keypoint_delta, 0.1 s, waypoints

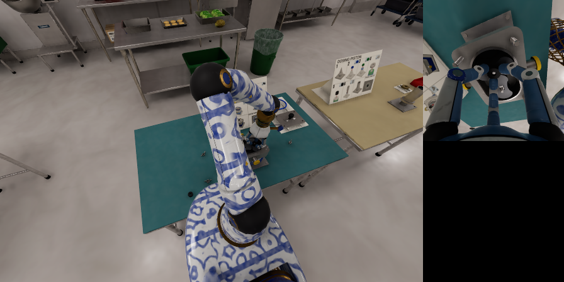R 222 654 456, 0 100 0, -51 0 -86, 21, tips 0 -18 146, 17 10 146, -16 10 146. Base. Head -20 54. Camera 808, 0 81 58, 100 0 0

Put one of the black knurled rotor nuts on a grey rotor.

R500501500493500488508500514t500502499i497499499m503498499 B500500500 E503499
